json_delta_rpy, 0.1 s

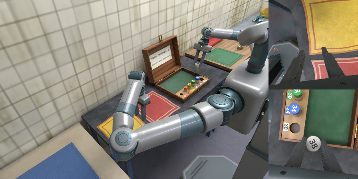R 531 -354 129, 1 25 -97, 100 -1 1, 37. L 430 378 162, 0 -1 -100, 100 0 0, 46. Base. Camera -148 863 933, 62 -49 -61, -67 -74 -8

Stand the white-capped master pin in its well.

{"right": {"position": {"x": -14.2, "y": 7.4, "z": -3.0}, "grip": 0.00}}
